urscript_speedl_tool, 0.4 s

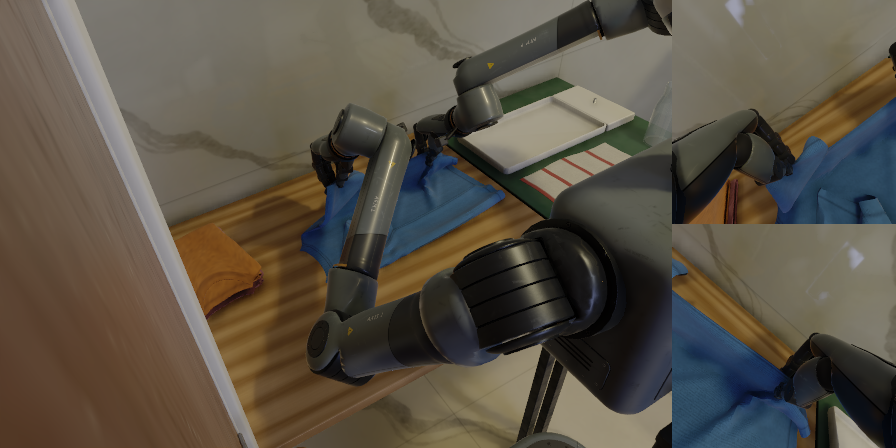R 138 711 1005, -9 99 13, -55 -16 82, 0, tips 15 37 124, 24 50 125, 6 51 125, -13 47 121. L -56 646 869, -4 99 10, 51 11 -85, 0, tips 13 -37 124, 23 -46 123, 6 -51 126, -13 -47 121. Base. Camera 766, -6 66 75, 100 10 0

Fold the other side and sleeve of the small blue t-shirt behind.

speedl(in_tool([-0.002, -0.003, 0.000, -0.02, -0.01, 0.01]), a=5) # right
rq_move(255) # right
set_thumb([0.000, 0.000, 0.000]) # right
set_index([0.000, 0.000, 0.000]) # right
set_middle([0.000, 0.000, 0.000]) # right
set_ring([0.000, 0.000, 0.000]) # right
speedl(in_tool([0.000, 0.009, 0.000, 0.01, -0.01, -0.02]), a=5) # left
rq_move(255) # left
set_thumb([0.000, 0.000, 0.000]) # left
set_index([0.000, 0.000, 0.000]) # left
set_middle([0.000, 0.000, 0.000]) # left
set_ring([0.000, 0.000, 0.000]) # left
set_base([0.000, 0.000, 0.000])
